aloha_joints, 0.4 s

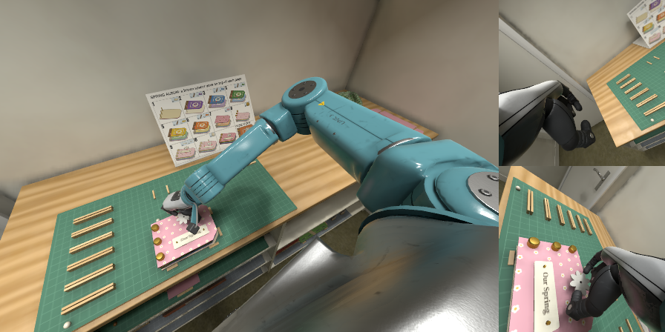R joints 91 29 -115 111 35 -48 72, 449 -43 59, 1 -2 -100, 80 59 0, 25, tips 17 20 106, 17 74 108, 6 44 65. L joints 52 105 -13 121 101 -79 27, 362 417 406, 0 0 -100, -100 0 0, 13, tips 17 -27 107, 17 -67 108, 6 -44 74. Torso joints 334. Base. Head -37 47. Camera 122 -48 570, 54 -41 -73, -60 -80 0
[0.911, 1.838, -0.229, 2.118, 1.767, -1.382, 0.479, 0.14, 0.017, -0.027, 0.107, 0.017, -0.067, 0.108, 0.006, -0.044, 0.074, 1.581, 0.504, -2.015, 1.946, 0.615, -0.846, 1.262, 0.26, 0.017, 0.020, 0.106, 0.017, 0.074, 0.108, 0.006, 0.044, 0.065, 0.334, 0.000, 0.000, 0.000, -0.644, 0.821]

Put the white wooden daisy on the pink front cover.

[0.911, 1.838, -0.230, 2.118, 1.767, -1.381, 0.479, 0.14, 0.017, -0.027, 0.107, 0.018, -0.067, 0.108, 0.006, -0.044, 0.074, 1.569, 0.498, -2.016, 1.940, 0.605, -0.846, 1.265, 0.10, 0.017, 0.021, 0.105, 0.016, 0.071, 0.107, 0.006, 0.044, 0.065, 0.334, 0.000, 0.000, 0.000, -0.644, 0.821]
